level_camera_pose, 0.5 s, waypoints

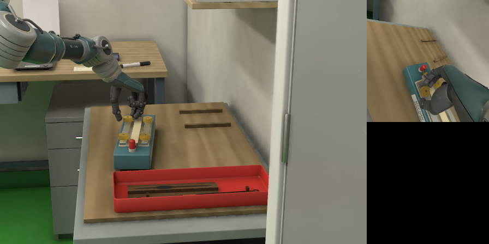R -157 538 1634, -1 100 -2, 79 2 61, 34, tips 15 22 124, 24 71 125, 7 72 125, -10 40 66, -22 39 59. Base. Camera 623, 0 32 95, 100 0 0
R461635658499600498579502561034t500500500i500500500m500500500r500500500l500500500 B500500500

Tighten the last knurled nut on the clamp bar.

R461634659500600499532501595034i500499500r500500501
